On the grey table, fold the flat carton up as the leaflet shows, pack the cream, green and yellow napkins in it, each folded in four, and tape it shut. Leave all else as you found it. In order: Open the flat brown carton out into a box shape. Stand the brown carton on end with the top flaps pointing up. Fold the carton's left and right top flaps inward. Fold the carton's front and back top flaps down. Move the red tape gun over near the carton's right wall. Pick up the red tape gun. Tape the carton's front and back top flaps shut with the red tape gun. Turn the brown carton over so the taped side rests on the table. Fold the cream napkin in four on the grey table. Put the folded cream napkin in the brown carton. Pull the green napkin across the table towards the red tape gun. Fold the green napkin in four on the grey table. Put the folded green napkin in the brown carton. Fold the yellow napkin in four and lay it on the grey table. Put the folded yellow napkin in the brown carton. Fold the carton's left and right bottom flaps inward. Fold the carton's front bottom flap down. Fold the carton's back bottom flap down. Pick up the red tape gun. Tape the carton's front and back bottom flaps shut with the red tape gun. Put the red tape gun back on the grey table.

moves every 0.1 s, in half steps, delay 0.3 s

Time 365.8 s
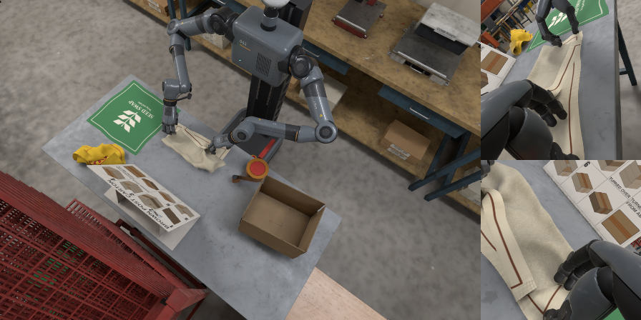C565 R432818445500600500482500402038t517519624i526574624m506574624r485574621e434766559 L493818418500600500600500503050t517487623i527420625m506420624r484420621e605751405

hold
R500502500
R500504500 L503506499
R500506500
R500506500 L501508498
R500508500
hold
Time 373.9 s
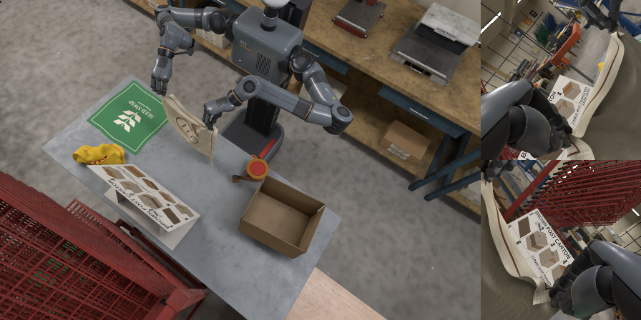C565 R432737439478593471486467407000t516541623i524548624m506550625r487548621e422741553 L483734402478593470594528519000t516458624i524447626m506453625r487452621e603718400

hold
hold
hold
hold
hold
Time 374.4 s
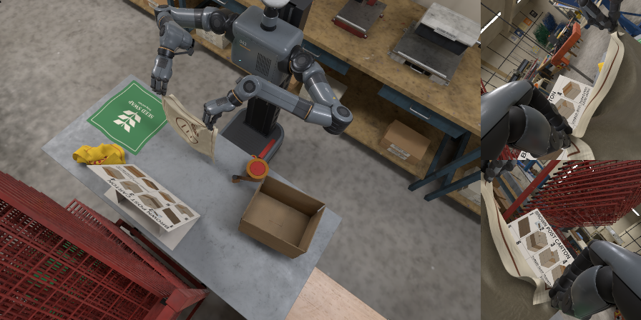C565 R432737439478593471486467407000t516541623i524548624m506550625r487548621e422741553 L483734402478593470594528519000t516458624i524447626m506453625r487452621e603718400

hold
hold
hold
hold
hold
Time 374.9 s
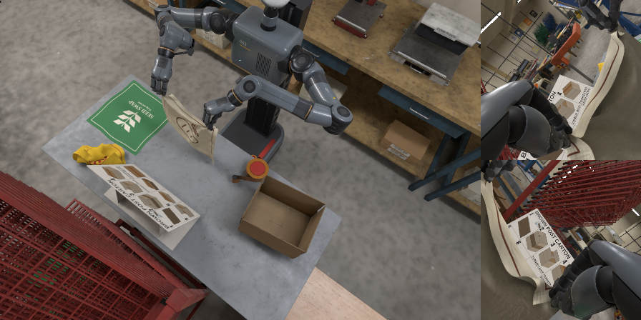C565 R432737439478593471486467407000t516541623i524548624m506550625r487548621e422741553 L483734402478593470594528519000t516458624i524447626m506453625r487452621e603718400

R503504502 L508506498
R508510503 L517514497
R508522503 L519524494
R506530499 L515532489
R495534489 L502536482499502497500
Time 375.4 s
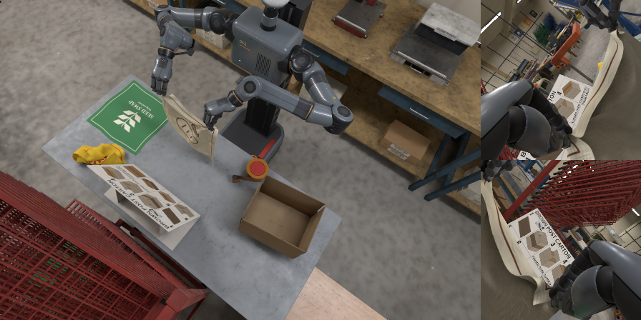C565 R433738439478593471486467407000t516541623i524548624m506550625r487548621e422742554 L485735401478593470594528519000t516458624i524447626m506453625r487452621e605718401

R485534480 L491534477
R479532474 L483532471498502499500
R479530474 L482530470500504500500
R481528475 L482528473
R481528475500500500500 L483530476501502498500
